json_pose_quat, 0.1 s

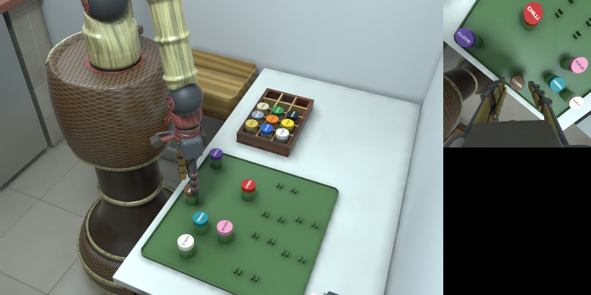R 388 -249 828, 0 0 -100, 66 -75 0, 55. Camera 763 -1010 1702, -26 70 -66, 94 35 0
{"arm": {"position": [0.388, -0.249, 0.828], "rotation": [0.000, -0.936, -0.352, -0.001], "gripper": 0.055}}

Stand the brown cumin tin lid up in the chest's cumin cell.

{"arm": {"position": [0.389, -0.249, 0.816], "rotation": [0.001, -0.936, -0.352, -0.001]}}
